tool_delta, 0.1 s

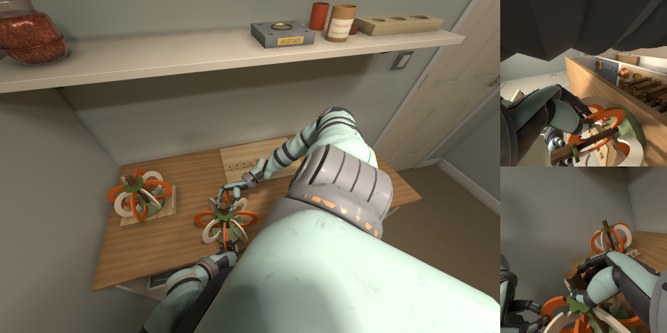R -87 576 309, -27 34 -90, -96 1 29, 19, tips 13 22 104, 26 52 105, 4 55 105. L -76 630 197, -15 68 72, -98 -2 -18, 1, tips 11 -29 105, 17 -43 104, 1 -43 105. Base. Head -57 49. Camera 746, 0 76 65, 100 0 0

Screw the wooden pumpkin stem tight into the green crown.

R500500500498500500486t501529488i492482493m499488495 L500500500500500500499t503483494i500504498m503510495 B500500500
